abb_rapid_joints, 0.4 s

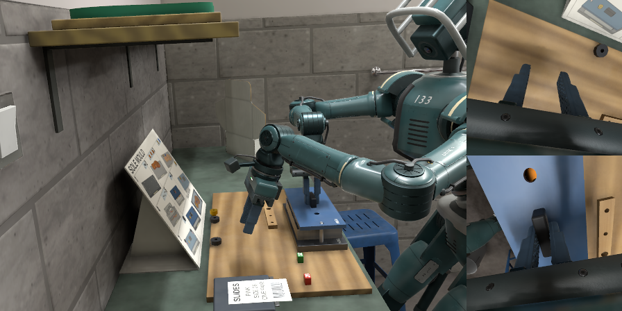R joints 82 21 -84 109 -96 95 -2, 376 -21 96, 0 0 -100, 100 0 0, 15. L joints 77 40 -73 95 -114 86 59, 562 179 123, 34 -4 -94, 9 -99 8, 38. Torso joints 343. Base. Camera 600 1147 547, -1 -97 -26, -100 3 -5
T_ROB_R: MoveAbsJ [82.2,20.7,-84.4,109.2,-96.0,94.8,-2.0], vmax, fine, tool0;
T_ROB_R: g_MoveTo 15.1;
T_ROB_L: MoveAbsJ [77.4,39.6,-72.6,95.0,-113.7,85.9,58.6], vmax, fine, tool0;
T_ROB_L: g_MoveTo 38.0;
Set_torso [343.4];
Set_base [0.0,0.0,0.0];

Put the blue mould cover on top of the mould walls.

T_ROB_R: MoveAbsJ [81.2,20.7,-85.4,109.4,-97.6,94.0,-1.4], vmax, fine, tool0;
T_ROB_R: g_MoveTo 8.1;
Set_base [0.1,0.0,0.0];
